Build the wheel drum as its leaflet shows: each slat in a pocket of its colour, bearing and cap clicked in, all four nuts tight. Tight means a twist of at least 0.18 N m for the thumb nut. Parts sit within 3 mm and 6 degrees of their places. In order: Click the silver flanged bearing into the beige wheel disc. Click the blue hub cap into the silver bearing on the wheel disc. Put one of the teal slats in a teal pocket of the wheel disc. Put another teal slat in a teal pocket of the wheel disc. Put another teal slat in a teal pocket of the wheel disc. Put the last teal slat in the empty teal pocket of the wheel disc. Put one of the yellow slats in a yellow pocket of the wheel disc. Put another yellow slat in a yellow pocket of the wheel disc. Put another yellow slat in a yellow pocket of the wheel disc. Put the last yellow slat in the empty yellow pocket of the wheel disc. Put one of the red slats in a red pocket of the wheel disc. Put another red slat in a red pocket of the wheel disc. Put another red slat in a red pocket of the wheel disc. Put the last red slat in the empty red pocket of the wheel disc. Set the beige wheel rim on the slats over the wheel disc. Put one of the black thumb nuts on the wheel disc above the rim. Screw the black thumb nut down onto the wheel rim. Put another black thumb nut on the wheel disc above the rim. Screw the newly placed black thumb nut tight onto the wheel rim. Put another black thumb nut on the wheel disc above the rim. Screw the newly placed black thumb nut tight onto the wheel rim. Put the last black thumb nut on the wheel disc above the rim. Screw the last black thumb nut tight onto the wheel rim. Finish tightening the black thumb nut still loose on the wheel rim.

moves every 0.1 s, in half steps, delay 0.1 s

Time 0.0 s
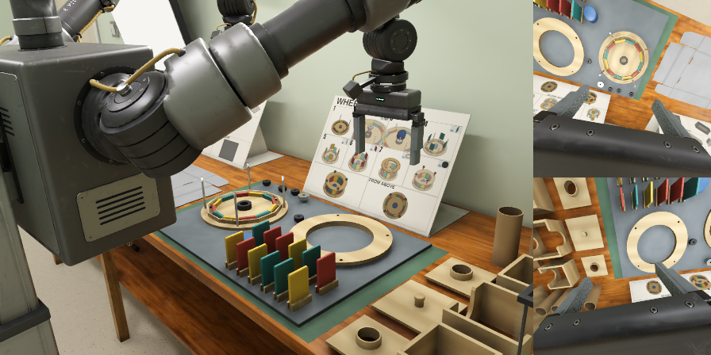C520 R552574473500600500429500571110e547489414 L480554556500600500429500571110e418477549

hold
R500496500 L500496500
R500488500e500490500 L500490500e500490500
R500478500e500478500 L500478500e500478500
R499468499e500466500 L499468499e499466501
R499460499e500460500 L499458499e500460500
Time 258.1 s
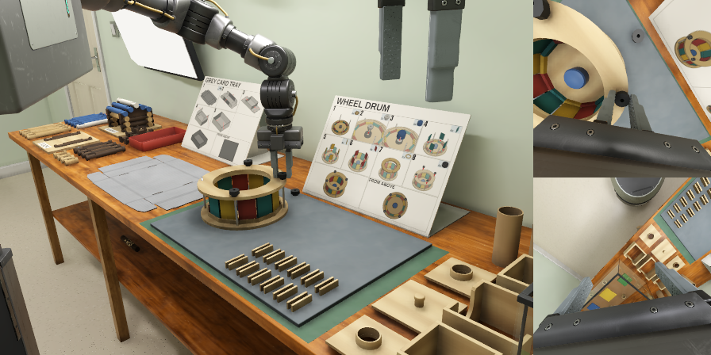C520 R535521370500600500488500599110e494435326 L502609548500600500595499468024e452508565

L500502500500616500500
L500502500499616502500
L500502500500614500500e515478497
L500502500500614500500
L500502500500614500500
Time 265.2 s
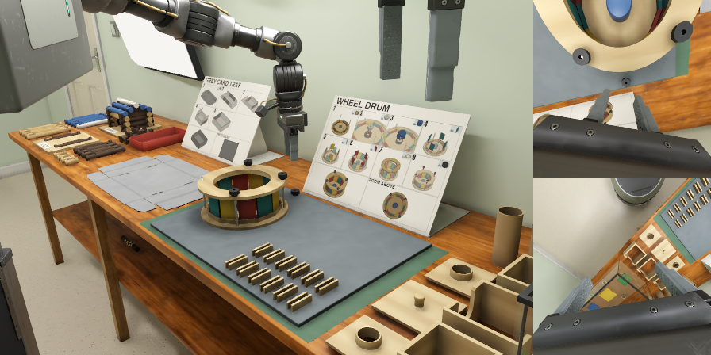C520 R535521370500600500488500599110e494435326 L510605571500600500471500596042e455512562

L499566502
L500548500501500498500
L499526502
hold
L500500500
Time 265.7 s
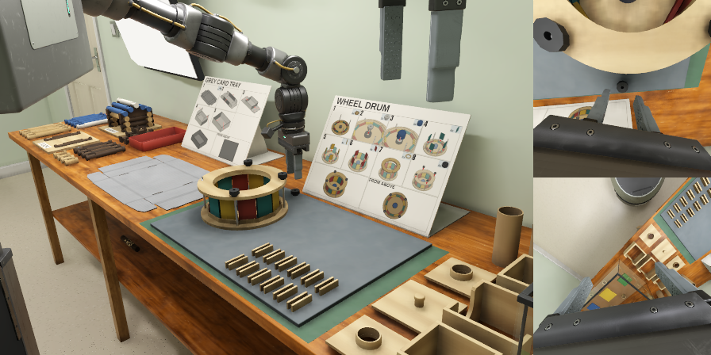C520 R535521370500600500488500599110e494435326 L510619573500600500462500593042e462519552

hold
hold
L500512500500508500500
L498524499500514500500
L499534497500518500500e536518447
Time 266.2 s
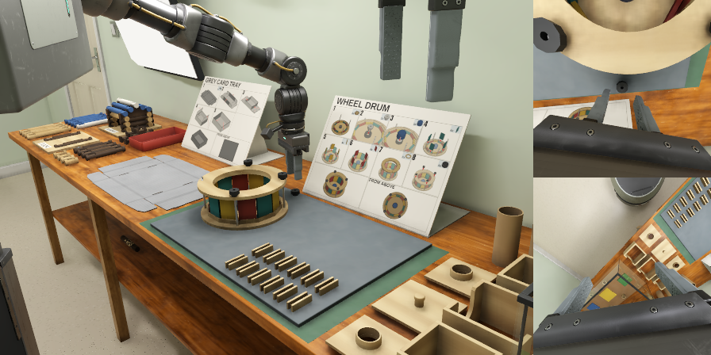C520 R535521370500600500488500599110e494435326 L510620574500600500465500594042e463520551

L502534501500520500500e537520441
L506530501501522498500
L501536503503516499500
L499542502502508501500
L498530499499504502500
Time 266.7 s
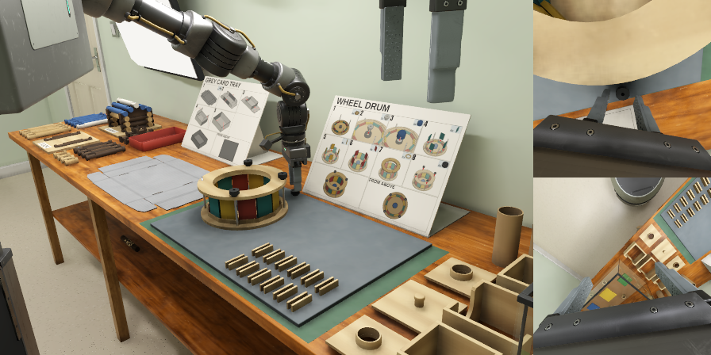C520 R535521370500600500488500599110e494435326 L511629573501600500481500598042e469526539

L496516500e495506502
Le496498507
hold
hold
L500500500500500500460
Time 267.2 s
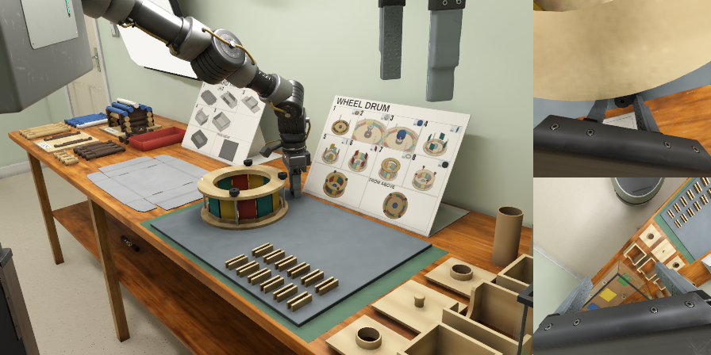C520 R535521370500600500488500599110e494435326 L510633573500600500482500598042e468529537

L500500500500500500460
L500500500500500500460
L500500500500500500465
hold
hold
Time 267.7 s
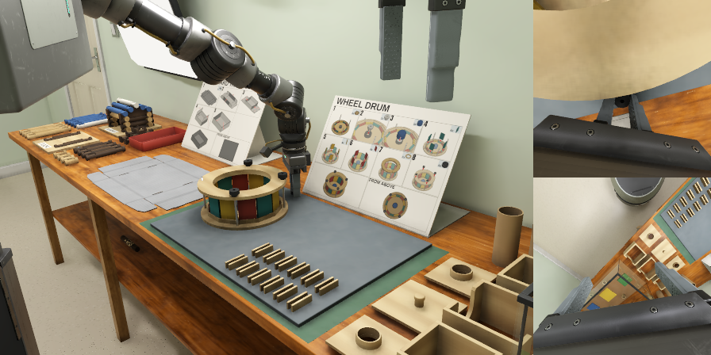C520 R535521370500600500488500599110e494435326 L510633573500600500482500598024e468529537

L498498499
L497484501
L497464501
L500434500
L501410498
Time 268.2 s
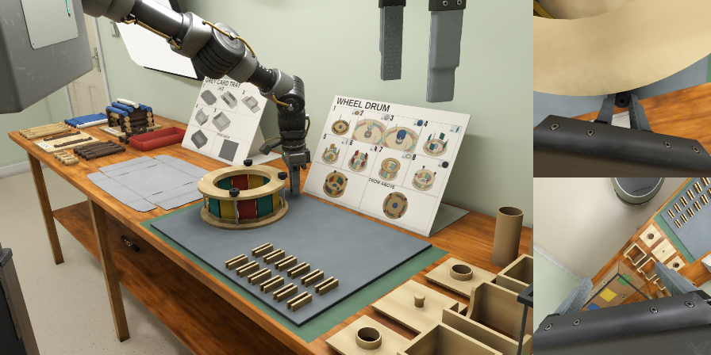C520 R535521370500600500488500599110e494435326 L510630573500600500482500598024e468524542

L500392500
L495392497
L475406491500490500500
L446430482499478502500e431446567
L421460477499470502500
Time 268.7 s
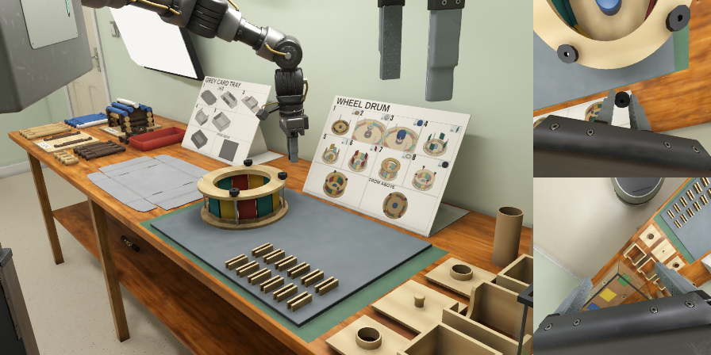C520 R535521370500600500488500599110e494435326 L509604573500600501480500598024e457503564

L405486473497466501500
L400500470497462501500
L400502470499462502500
L401502468499464502500
L401502468500464500500
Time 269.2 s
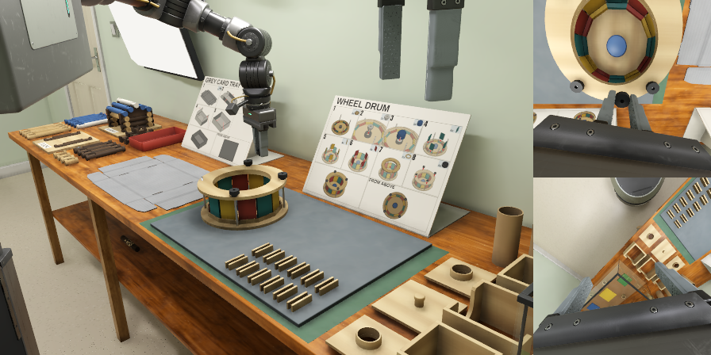C520 R535521370500600500488500599110e494435326 L486599566500600501451500587024e435498578

L401500468500462500500
L403500469497462501500e437480518
L405500470497464501500
L409500470500466500500
L424500476500472500500
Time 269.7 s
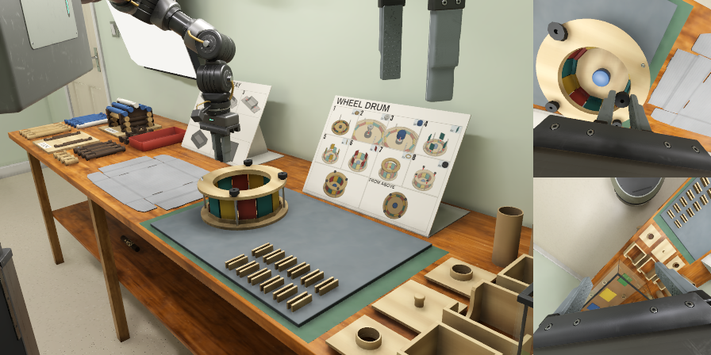C520 R535521370500600500488500599110e494435326 L460599558500600500425500566024e417494583

L446500482498478499500
L471500491499488502500
L489500496499496502500
L500500500
hold
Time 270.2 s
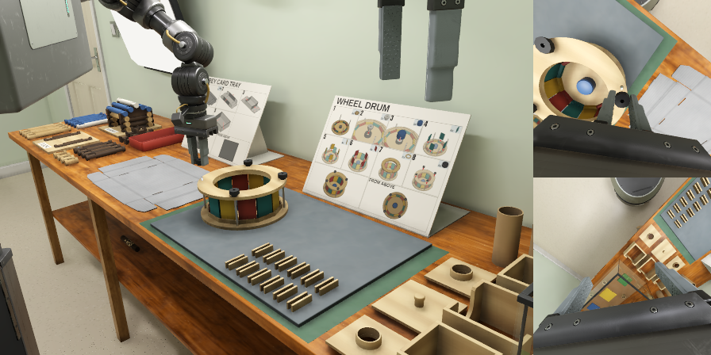C520 R535521370500600500488500599110e494435326 L448599554500600500415500553024e409492584

hold
hold
L500514500
L500528500
L500534500
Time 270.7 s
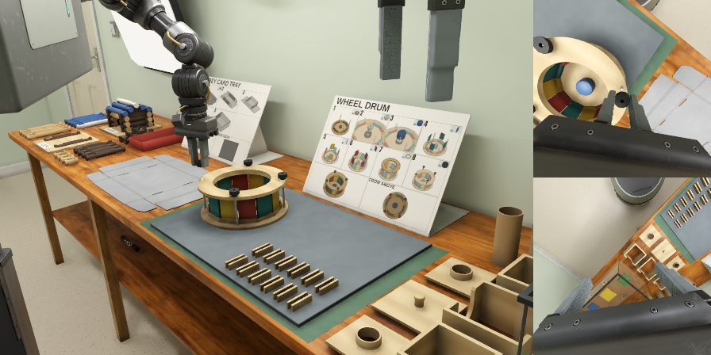C520 R535521370500600500488500599110e494435326 L448601554500600500415500553024e410493584

L501532498
L501526498
L500522500
L500516500
L500512500
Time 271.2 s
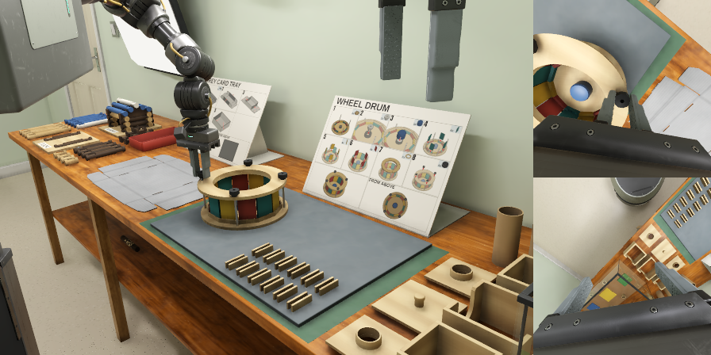C520 R535521370500600500488500599110e494435326 L448609554500600500415500553024e412497583

L500508500
hold
hold
hold
L500506500500544500500
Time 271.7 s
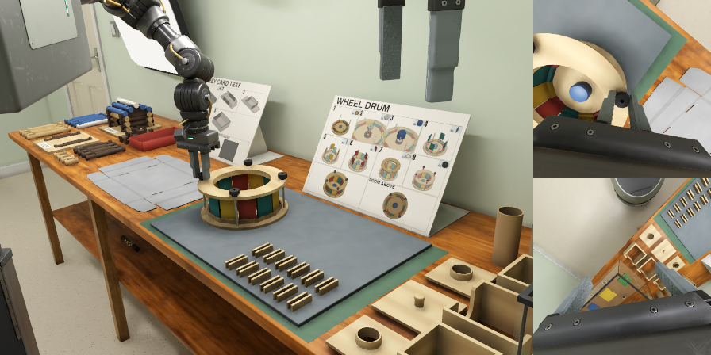C520 R535521370500600500488500599110e494435326 L448609554500600500415500553024e412497583

L500506500500588500500
L500506500500606500500
L500506500500608500500e509496500
L500506500500610500500
L500506500500610500500
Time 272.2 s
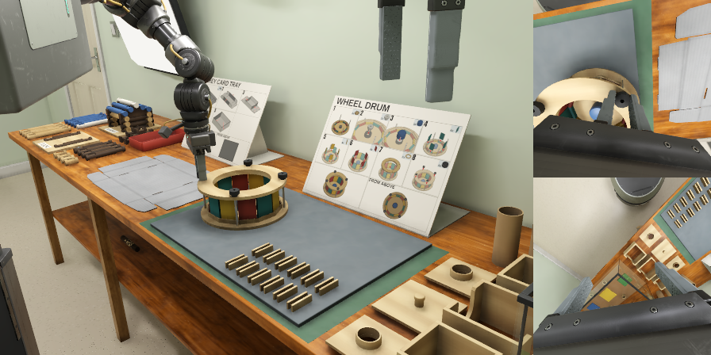C520 R535521370500600500488500599110e494435326 L448609554500600500478500598024e413497583

L500506500500610500500
L500506500500608500500
L500506500500610500500
L500506500500610500500
L500506500500610500500
